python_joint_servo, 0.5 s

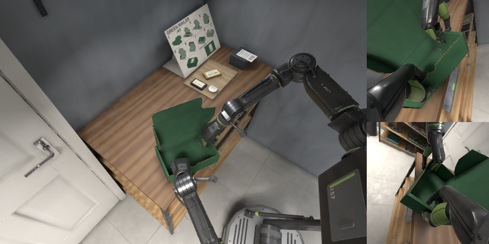R joints 100 56 -123 102 88 -30 3, 493 -229 918, -3 -4 -100, 73 68 -5, 3, tips 16 36 122, 16 64 125, 6 44 67, -10 42 60, -22 40 54. L joints 62 10 -67 65 70 -54 -20, 567 -64 900, 4 -5 -100, -42 90 -6, 0, tips 17 -41 123, 22 -54 126, 4 -50 123, -12 -46 120, -28 -51 109. Torso joints 467. Base. Camera 469 260 1770, 18 -55 -82, -95 -31 0
right.servo_j([1.740, 0.975, -2.154, 1.778, 1.530, -0.528, 0.059])
right.gripper.move(0.003)
right.move_thumb(0.016, 0.036, 0.122)
right.move_index(0.016, 0.064, 0.125)
right.move_middle(0.006, 0.044, 0.067)
right.move_ring(-0.010, 0.042, 0.060)
right.move_little(-0.022, 0.040, 0.054)
left.servo_j([1.089, 0.172, -1.176, 1.132, 1.228, -0.945, -0.351])
left.gripper.move(0.000)
left.move_thumb(0.017, -0.041, 0.123)
left.move_index(0.022, -0.054, 0.126)
left.move_middle(0.004, -0.050, 0.123)
left.move_ring(-0.012, -0.046, 0.120)
left.move_little(-0.028, -0.051, 0.109)
torso.move(0.467)
base.move(0.000, 0.000, 0.000)

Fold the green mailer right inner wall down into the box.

right.servo_j([1.709, 1.038, -2.146, 1.812, 1.484, -0.416, 0.051])
right.gripper.move(0.000)
right.move_thumb(0.019, 0.061, 0.112)
right.move_index(0.022, 0.033, 0.111)
right.move_middle(0.006, 0.044, 0.066)
right.move_ring(-0.011, 0.043, 0.058)
right.move_little(-0.021, 0.041, 0.053)
left.servo_j([1.073, 0.161, -1.185, 1.101, 1.226, -0.935, -0.369])
left.move_thumb(0.021, -0.078, 0.101)
left.move_index(0.019, -0.031, 0.114)
left.move_middle(0.005, -0.043, 0.120)
left.move_ring(-0.012, -0.043, 0.119)
